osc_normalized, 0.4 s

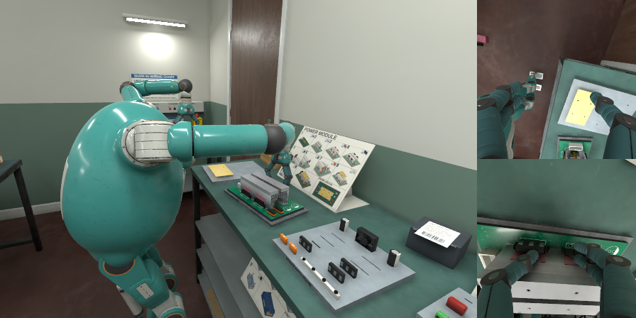R 534 -82 68, -18 -8 -98, 35 -94 1, 55, tips 0 -37 146, 12 35 147, -12 35 147. L 267 403 218, -1 0 -100, 99 15 -1, 105, tips 0 62 145, 12 -61 147, -12 -61 147. Base. Camera -19 -864 482, 41 86 -31, 91 -42 2

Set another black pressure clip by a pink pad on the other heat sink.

[0.003, -0.004, 0.018, 0.000, 0.000, 0.000, 0.13, 0.000, 0.000, 0.000, 0.000, 0.000, 0.000, 0.000, 0.000, 0.000, 0.000, 0.000, 0.000, 0.000, 0.000, 0.000, -0.68, 0.000, 0.000, 0.000, 0.000, 0.000, 0.000, 0.000, 0.000, 0.000, 0.000, 0.000, 0.000]
